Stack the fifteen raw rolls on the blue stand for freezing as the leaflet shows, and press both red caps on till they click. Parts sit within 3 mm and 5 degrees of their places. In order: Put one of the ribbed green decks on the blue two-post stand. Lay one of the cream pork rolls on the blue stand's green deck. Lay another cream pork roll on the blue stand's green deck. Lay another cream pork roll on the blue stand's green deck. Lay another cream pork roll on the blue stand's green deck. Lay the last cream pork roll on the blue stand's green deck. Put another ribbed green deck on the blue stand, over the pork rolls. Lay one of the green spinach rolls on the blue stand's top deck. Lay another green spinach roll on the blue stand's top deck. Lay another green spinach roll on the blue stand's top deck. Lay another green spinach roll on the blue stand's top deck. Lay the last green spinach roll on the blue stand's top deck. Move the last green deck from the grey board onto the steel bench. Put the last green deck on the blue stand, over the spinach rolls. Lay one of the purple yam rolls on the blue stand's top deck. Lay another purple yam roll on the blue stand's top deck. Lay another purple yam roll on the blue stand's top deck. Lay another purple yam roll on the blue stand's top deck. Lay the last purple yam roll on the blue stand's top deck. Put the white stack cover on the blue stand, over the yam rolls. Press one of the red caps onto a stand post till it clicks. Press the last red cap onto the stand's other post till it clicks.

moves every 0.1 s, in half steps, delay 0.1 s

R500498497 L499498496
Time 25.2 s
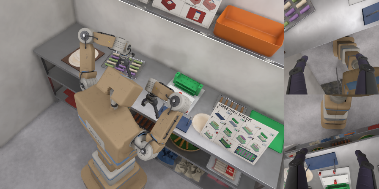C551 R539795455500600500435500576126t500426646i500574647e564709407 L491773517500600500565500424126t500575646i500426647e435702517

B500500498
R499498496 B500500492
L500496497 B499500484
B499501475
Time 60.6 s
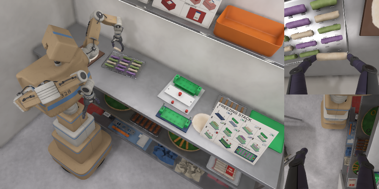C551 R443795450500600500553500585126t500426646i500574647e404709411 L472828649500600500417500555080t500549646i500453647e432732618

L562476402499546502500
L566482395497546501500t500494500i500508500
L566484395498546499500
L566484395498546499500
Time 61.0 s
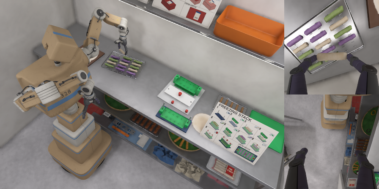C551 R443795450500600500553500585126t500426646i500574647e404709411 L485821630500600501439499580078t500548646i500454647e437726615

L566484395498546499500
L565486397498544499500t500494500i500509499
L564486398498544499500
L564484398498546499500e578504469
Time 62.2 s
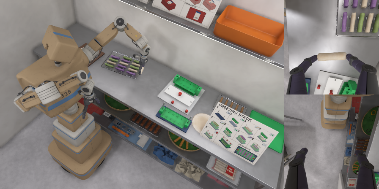C551 R443795450500600500553500585126t500426646i500574647e404709411 L528813565499600501534499594077t500548646i500454647e481721585

L536488442497526498500i500501500
L525490461498518499500i500502500
L510492483t500497500i500503500
L501494494499502497500t500496500i500505500
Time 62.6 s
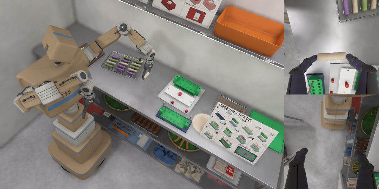C551 R443795450500600500553500585126t500426646i500574647e404708412 L537812552499600500552500585077t500548646i500454647e487720571

Li500506500
Lt500496500i500507500
Li500506500
Lt500497500i500505500
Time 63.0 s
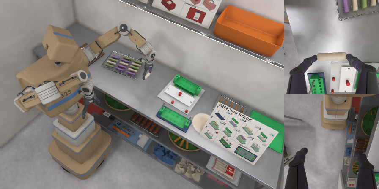C551 R443795450500600500553500585126t500426646i500574647e404708412 L538812551500600500553500585076t500547646i500454647e487720571

L495496501i500504500
Lt500498500i500503500
L496494502t500499500i500502500
hold
hold
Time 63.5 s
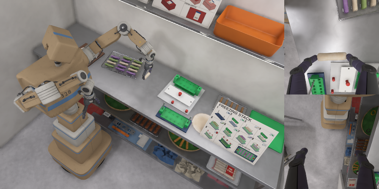C551 R443795450500600500553500585126t500426646i500574647e404709411 L537811551500600500553500585077t500548646i500454647e487720571

Lt500498500
Lt500497500i500503500
B503499500
Li500504500 B508498500
L498498496 B513496500
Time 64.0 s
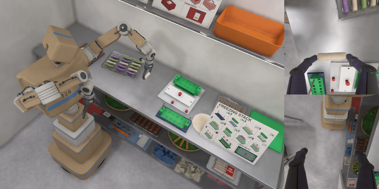C551 R443795449500600500553500585126t500426646i500574647e404709411 L538811551500600500553500585077t500548646i500454647e487720571

B517495500
B521493501
B525492501
B529491501
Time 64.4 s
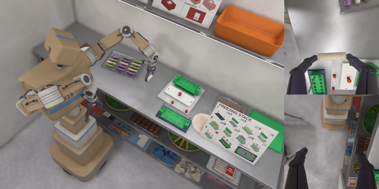C551 R449795443500600500553500585126t500426646i500574647e409709406 L543811545500600500553500585077t500548646i500454647e492720565

Lt500498500i500503500 B533490500
B536489500
B538489501
Lt500497500 B542488501
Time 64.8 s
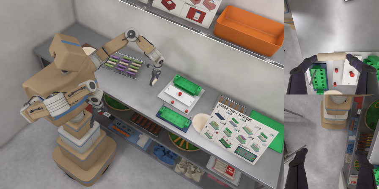C551 R458795432500600500553500585126t500426646i500574647e418709395 L553811534500600500553500585077t500548646i500454647e501720555

B544487501
B545486501
B546486500
B547486500
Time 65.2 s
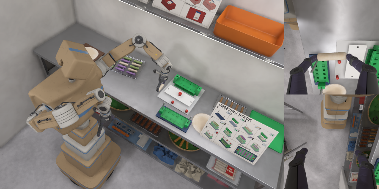C551 R472795418500600500552500585126t500426646i500574647e431709381 L566811520500600500553500585077t500548646i500454647e514720541

B547485501
B548485501
B547486501
B546486501
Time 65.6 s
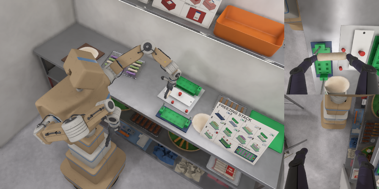C551 R486795402500600500552500585126t500426646i500574647e445709365 L580811504500600500552500585077t500548646i500454647e527720526

B546486501
B545487501
B542487500
B539488500
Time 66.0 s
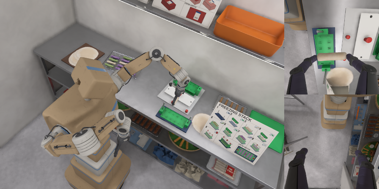C551 R499795387500600500552500586126t500426646i500574647e459708350 L593811490500600500552500585077t500548646i500454647e541720511

B537489501
B534490501
B531491500
B527492500
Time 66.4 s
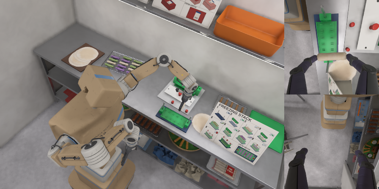C551 R510795376500600500552500586126t500426646i500574647e470708338 L603811478500600500552500585077t500548646i500454647e552720499

B523493501
B519494501
B515495500
B510497500
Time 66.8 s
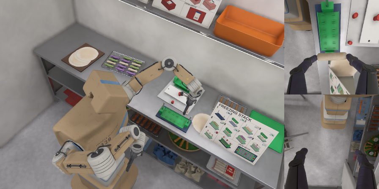C551 R516795368500600500552500586126t500426646i500574647e478708330 L610811471500600500552500585077t500548646i500454647e559720491

B506498500
hold
hold
hold
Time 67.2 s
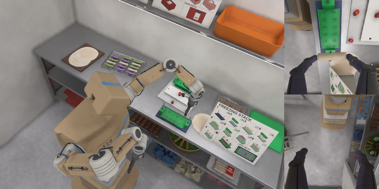C551 R518795366500600500552500586126t500426646i500574647e480708328 L611811469500600500552500585077t500548646i500454647e561720489

L497516498
L496538495
L493564496
L491580495
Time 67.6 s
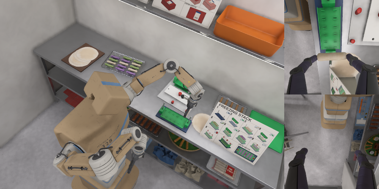C551 R518795366500600500552500586126t500426646i500574647e480709328 L611817469500600500552500585077t500548646i500454647e562722489

L491584495
L493574496
L494554499
L495534497
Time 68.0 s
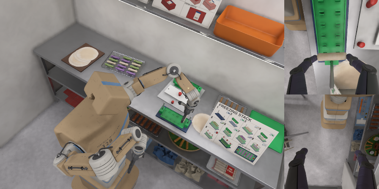C551 R518795367500600500552500586126t500426646i500574647e480709328 L610835468500600501552500585077t500548646i500454647e567731488

L497518498498502499500
L496508500
L496502500
L496500500
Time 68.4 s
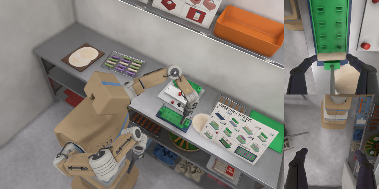C551 R518795366500600500552500586126t500426646i500574647e480708328 L610839468500600500553500585077t500548646i500454647e568735488

hold
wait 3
L498496499
hold
hold
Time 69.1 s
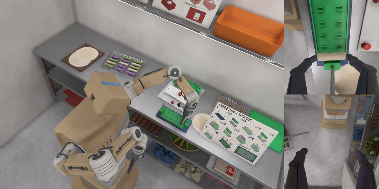C551 R518795366500600500552500586126t500426646i500574647e480709328 L610839468500600500553500585077t500548646i500454647e568735488

L497496498
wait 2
L497512501
L497526501
L497528501
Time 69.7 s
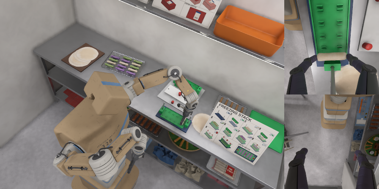C551 R518795366500600500552500586126t500426646i500574647e480708328 L610842468500600500553500585077t500548646i500454647e569736488

L497522498
hold
L497500498
Lt500498500
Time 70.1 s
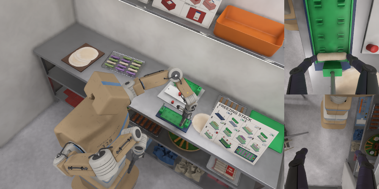C551 R518795366500600500552500586126t500426646i500574647e480709328 L610846468500600500553500585077t500548646i500454647e570739487

hold
Lt500499500i500502500
L497496501i500501500
Lt500501500i500499500
L497494501t500503500i500497500
Lt500505500i500495500
L497494498t500513500i500486500
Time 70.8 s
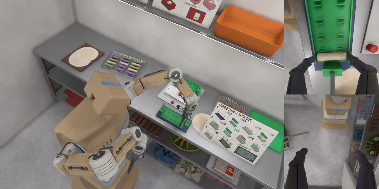C551 R518795366500600500552500586126t500426646i500574647e480709328 L610846468500600500553500585081t500550646i500452647e570739487

L497490498t500510500i500488500
L497470498i500492500
L496446500
L496416500
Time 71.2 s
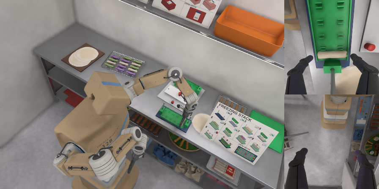C551 R518795366500600500552500586126t500426646i500574647e480709328 L610842467500600500553500585103t500560646i500440647e569737487

L497390501
L496386500502498501500
L496396500
L498420499502500501500
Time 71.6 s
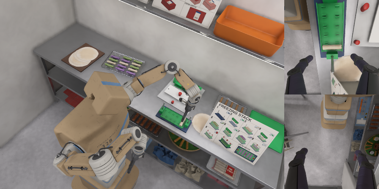C551 R518795366500600500552500586126t500426646i500574647e480709328 L610821468501600500552500585103t500560646i500440647e564726490

L498446499
L498472499
L496490500
hold
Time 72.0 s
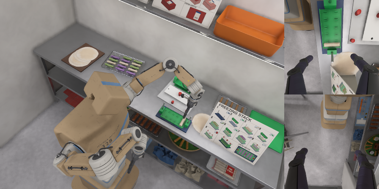C551 R518795366500600500552500586126t500426646i500574647e480709328 L610812467500600500552500585103t500560646i500440647e561720489

hold
hold
B495503500
B487508500
B477514499
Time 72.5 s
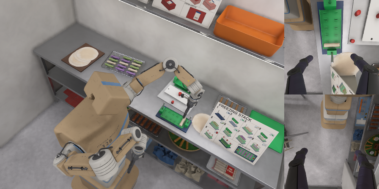C551 R518796367499600500552500586126t500426646i500574647e479709328 L610812468500600501552500585103t500560646i500440647e560720489

B468519499
B461524499
B456527499
B450530498
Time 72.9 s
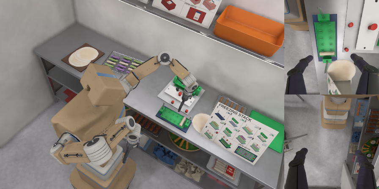C551 R509795383500600500552500586126t500426646i500574647e472708341 L602811483500600500552500585103t500560646i500440647e553720502

B449530498
B450530499
B451530499
B455527499
